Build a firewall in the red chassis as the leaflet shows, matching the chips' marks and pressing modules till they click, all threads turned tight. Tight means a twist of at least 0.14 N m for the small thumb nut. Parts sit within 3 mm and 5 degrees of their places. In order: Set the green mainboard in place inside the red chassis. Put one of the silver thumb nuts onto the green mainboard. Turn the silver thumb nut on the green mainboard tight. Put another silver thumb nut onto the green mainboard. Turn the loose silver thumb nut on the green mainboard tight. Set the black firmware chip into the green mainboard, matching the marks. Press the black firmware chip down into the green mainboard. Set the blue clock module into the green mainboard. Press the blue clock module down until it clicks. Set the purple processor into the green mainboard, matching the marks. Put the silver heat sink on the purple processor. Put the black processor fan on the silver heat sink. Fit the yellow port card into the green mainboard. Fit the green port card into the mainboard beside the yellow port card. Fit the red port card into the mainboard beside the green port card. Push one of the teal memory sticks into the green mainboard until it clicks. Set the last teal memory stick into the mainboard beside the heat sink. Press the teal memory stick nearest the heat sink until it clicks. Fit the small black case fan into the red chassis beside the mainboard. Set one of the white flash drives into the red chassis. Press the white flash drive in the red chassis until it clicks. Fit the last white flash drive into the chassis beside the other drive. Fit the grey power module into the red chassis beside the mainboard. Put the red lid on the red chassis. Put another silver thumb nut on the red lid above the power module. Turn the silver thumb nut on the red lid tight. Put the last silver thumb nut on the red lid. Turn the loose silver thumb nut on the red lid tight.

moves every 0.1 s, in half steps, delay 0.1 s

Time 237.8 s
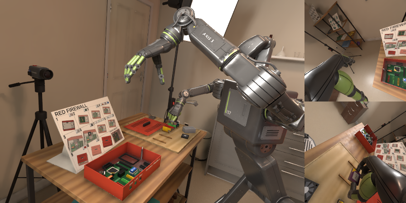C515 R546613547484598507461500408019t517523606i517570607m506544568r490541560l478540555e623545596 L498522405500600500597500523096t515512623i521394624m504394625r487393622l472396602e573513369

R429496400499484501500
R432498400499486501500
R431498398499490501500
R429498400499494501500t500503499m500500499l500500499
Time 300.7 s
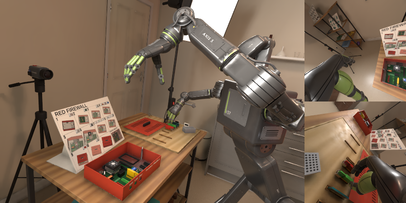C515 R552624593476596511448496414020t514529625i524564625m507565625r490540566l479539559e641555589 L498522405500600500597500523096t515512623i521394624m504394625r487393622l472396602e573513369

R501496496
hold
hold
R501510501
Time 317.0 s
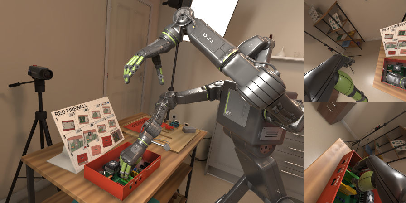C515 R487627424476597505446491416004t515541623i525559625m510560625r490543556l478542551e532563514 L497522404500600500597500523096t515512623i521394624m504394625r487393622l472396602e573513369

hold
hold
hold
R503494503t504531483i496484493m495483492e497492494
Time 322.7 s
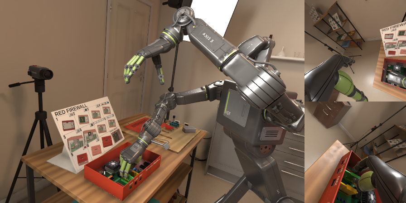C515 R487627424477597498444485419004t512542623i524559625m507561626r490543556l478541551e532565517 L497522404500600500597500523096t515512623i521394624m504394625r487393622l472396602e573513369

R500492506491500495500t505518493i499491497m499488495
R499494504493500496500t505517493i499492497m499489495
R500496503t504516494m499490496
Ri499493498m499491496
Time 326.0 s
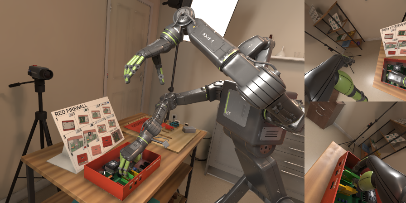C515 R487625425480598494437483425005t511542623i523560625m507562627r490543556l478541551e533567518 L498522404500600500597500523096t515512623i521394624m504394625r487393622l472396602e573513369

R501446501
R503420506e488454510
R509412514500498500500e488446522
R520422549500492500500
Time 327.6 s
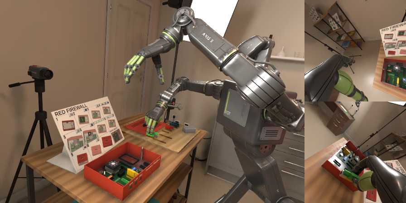C515 R513603493480597489456481412004t511542623i523560625m507562627r490543556l478541551e571545588 L497522405500600500597500523096t515512623i521394624m504394625r487393622l472396602e573513369

R546500613500502500500
R546500613500504500500
R546500613500506500500
R546500613500508500500e621486516
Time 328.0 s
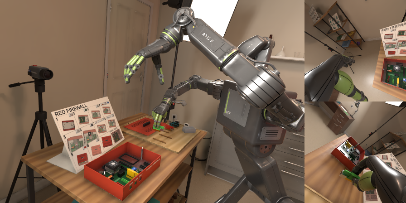C515 R523603518480597488455480413004t511542623i523560625m507562627r490543556l478541551e597541596 L497522405500600500597500523096t515512623i521394624m504394625r487393622l472396602e573513369

R546500613501510499500e616496506
R546498613501512499500e610504495
R544498611500512500500e604508490
R544500611500514500500e595514482
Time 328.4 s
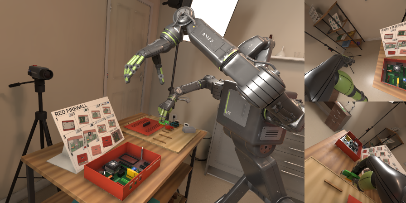C515 R532603543479597489448479417004t511542623i523560625m507562627r490543556l478541551e623541596 L497522405500600500597500523096t515512623i521394624m504394625r487393622l472396602e573513369

R544498611501514501500
R546500613501512501500
R544500611500510500500
R544506609500508500500
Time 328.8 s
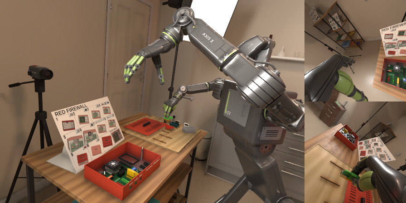C515 R542603567476597491441478422004t511542623i523560625m507562627r490543556l478541551e639545591 L498522404500600500597500523096t515512623i521394624m504394625r487393622l472396602e573513369

R543516607500506500500
R540538599501504499500
R533558582501504499500
R522572553
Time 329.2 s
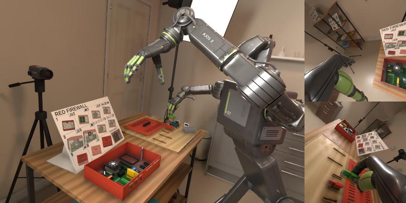C515 R550609590476597491438478425004t511542623i523560625m507562627r490543556l478541551e642551589 L498522405500600500597500523096t515512623i521394624m504394625r487393622l472396602e573513369

R511574524
R505564507
R501548501
R501524499501500501500
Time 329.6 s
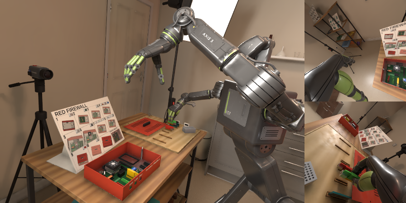C515 R552625595476597492437478426004t511542623i523560625m507562627r490543556l478541551e639558589 L497522405500600500597500523096t515512623i521394624m504394625r487393622l472396602e573513369

hold
hold
R501498499
R501498499
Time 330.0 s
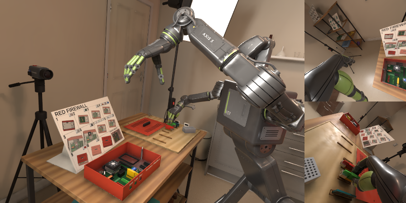C515 R552627595475597492437478425004t511542623i523560625m507562627r490543556l478541551e639558589 L498522404500600500597500523096t515512623i521394624m504394625r487393622l472396602e573513369

R501498496499500499500
R503496494
R503496494499498499500
hold
hold
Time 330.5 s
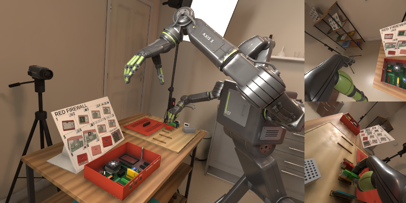C515 R553627594477597491437478425004t511542623i523560625m507562627r490543556l478541551e639558589 L498522405500600500597500523096t515512623i521394624m504394625r487393622l472396602e573513369

hold
R501498499
hold
R501498496
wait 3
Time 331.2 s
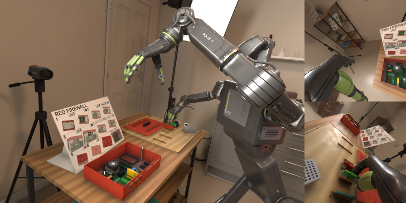C515 R552627594477597491438478425004t511542623i523560625m507562627r490543556l478541551e639558589 L498522405500600500597500523096t515512623i521394624m504394625r487393622l472396602e573513369

R503504500499500501500
R503508500
R503510500497500500500
R503510500
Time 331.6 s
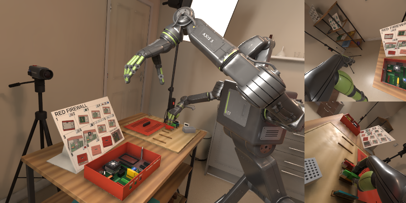C515 R553629594476597489438476426004t511542623i523560625m507562627r490543556l478541551e638559589 L498522405500600500597500523096t515512623i521394624m504394625r487393622l472396602e573513369

R501510499
R503512500t503514494i499492498m499490496
R500508500
hold
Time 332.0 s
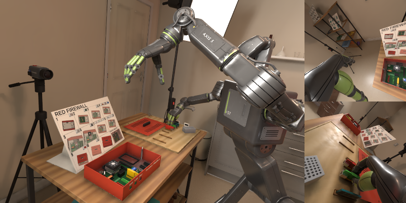C515 R553631594476596489438476426004t511542623i524560626m508562627r490543556l478541551e638561589 L498522405500600500597500523096t515512623i521394624m504394625r487393622l472396602e573513369

hold
Rt502507498i499496499m499495498
Rt500501500i500501500m500500501
Rt500498500i500502500m500502500
Rt500496500i500504500m500504500
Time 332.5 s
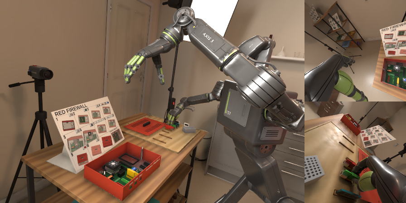C515 R553631594476596489438476426007t511541623i524561626m508563628r490543556l478541551e638561589 L498522405500600500597500523096t515512623i521394624m504394625r487393622l472396602e573513369

Rt501492500i500505499m500504498r500499502l500499501
Rt503490501i500504500m499502499r500497503l501497503
Rt503493501i500501500m499499499r500499505l500498505
Rt503496501i500499500r500499503
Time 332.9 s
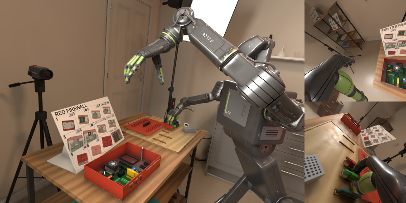C515 R553631594476597489438476426020t513531624i524566626m507566626r490541559l479539554e638561589 L497522405500600500597500523096t515512623i521394624m504394625r487393622l472396602e573513369

R503490497r500500502l500500502
R501482499m500499500r500500504l500501503
R501472499
R501466499
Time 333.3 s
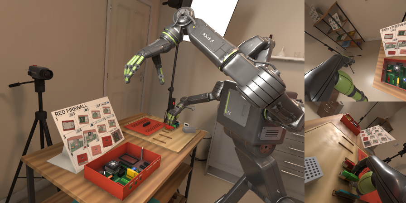C515 R553628594476597489438476426020t514530624i523564625m507565626r490541563l478540557e639559589 L498522405500600500597500523096t515512623i521394624m504394625r487393622l472396602e573513369

R501470499r500500502l501500501
R501484499
Rr500499501l501500501
Rr500499501l500499501
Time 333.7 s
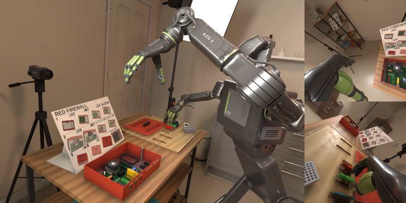C515 R553624594476597489438476426020t514530624i523564625m507564626r490540566l479540559e639558589 L498522405500600500597500523096t515512623i521394624m504394625r487393622l472396602e573513369

hold
R500492497504498501500t501499500
R500484494510496501500
R498484493517492499500
R500490492525488499500
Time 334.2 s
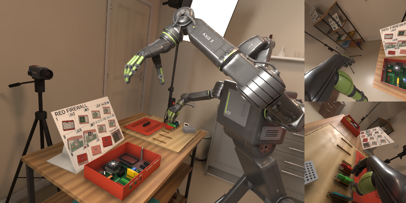C515 R552623594477597495440482422020t515529624i523564625m507564626r490540566l478539559e640555589 L498522405500600500597500523096t515512623i521394624m504394625r487393622l472396602e573513369

R498498490530486500500
R498506493524488500500
R500506494516492501500
hold
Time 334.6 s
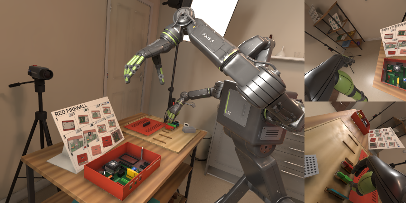C515 R552624593476597510447496415021t515529624i523564625m507564626r490540566l478539559e640551590 L497522404500600500597500523096t515512623i521394624m504394625r487393622l472396602e573513369

R501498499
hold
R501498499
R503504500
R503516500499498501500
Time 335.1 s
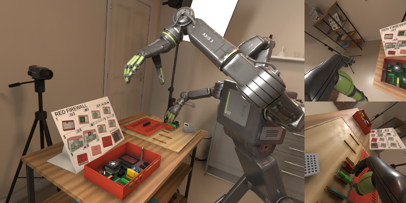C515 R552624593476597511447496415021t515529624i523564625m507564626r490540566l478539559e640551590 L498522405500600500597500523096t515512623i521394624m504394625r487393622l472396602e573513369

R501524501
R503526500
R503518500
R501506499
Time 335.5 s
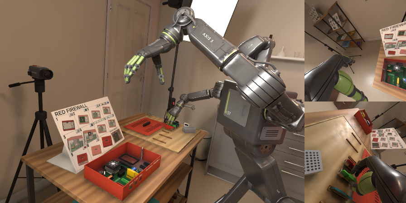C515 R552629594476597510448495415021t515529624i523564625m507564626r490540566l478539559e639554590 L497522405500600500597500523096t515512623i521394624m504394625r487393622l472396602e573513369

hold
hold
Rt500504500i500495500m500494499
hold
Rt500504500i500495500m500494500
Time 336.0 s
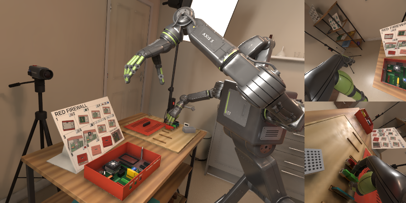C515 R552630594476596510448496415016t515531624i524562625m507562625r490540566l478539559e639554590 L498522404500600500597500523096t515512623i521394624m504394625r487393622l472396602e573513369

Rt500504500i500495500m500496500
hold
Rt500504500
Rt500507498i499497499m499496499
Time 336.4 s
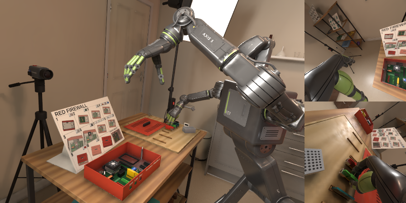C515 R552630594476596510448496415008t515534624i524557626m507557625r490540566l478539559e639554590 L498522405500600500597500523096t515512623i521394624m504394625r487393622l472396602e573513369

Rt502521492i498490496m499489495r500500498l501501498
Rt504531484i497484492m498484491r500500497
R501494499t503526488i498486494m499487493l501501497
R501490499t503524490r500500497
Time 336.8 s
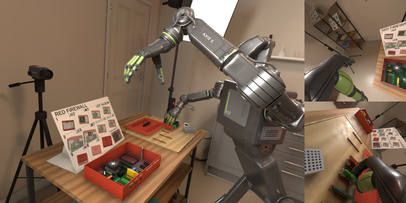C515 R552630594476596510448496415004t515537623i524556625m503556625r490540564l479540558e639554590 L497522405500600500597500523096t515512623i521394624m504394625r487393622l472396602e573513369

R501486499t503525489i497487495m503487493r500500497l500500498
R501482499t503524490i497488495m500487494l500500498
R501472499t502522492i497489496m499489495r500500497l500500498
R503462497t502519493i498490497m498490496l500501498
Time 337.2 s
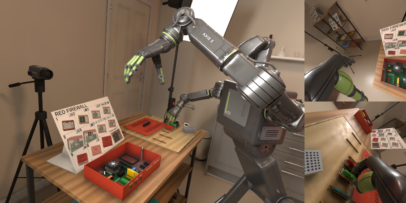C515 R552627594475596510448496415004t516536624i524555625m507556625r490540561l479540555e640553590 L498522405500600500597500523096t515512623i521394624m504394625r487393622l472396602e573513369

R501456499t501517494i498492497m499491496r500500497l500501498
R501460499t501514495i498492497m499492496l500501498
R501476499t501511496i498494497m499494497r500501498l500501498
Rt500510497i499495498
